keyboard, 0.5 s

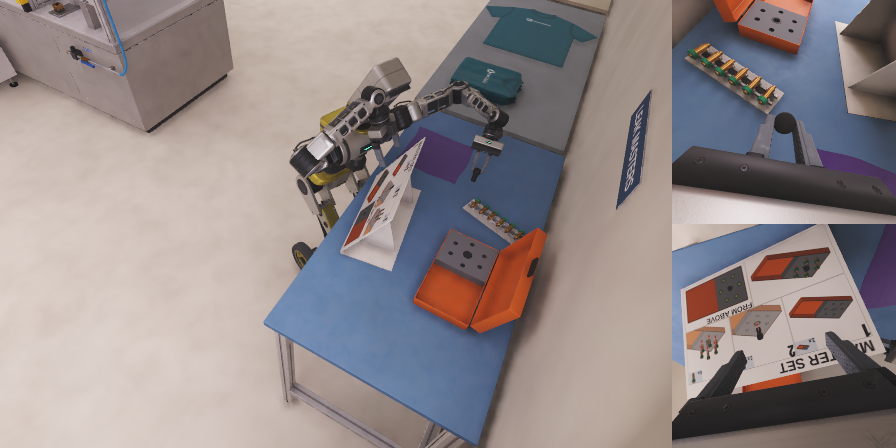R 237 945 1074, 37 90 -21, 49 0 87, 110. L 620 1108 1187, -30 68 -66, -91 0 42, 26. Base. Camera 1218, 4 78 62, 100 -6 0

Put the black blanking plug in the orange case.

L> w1 x26 B 37 -4 -10.1
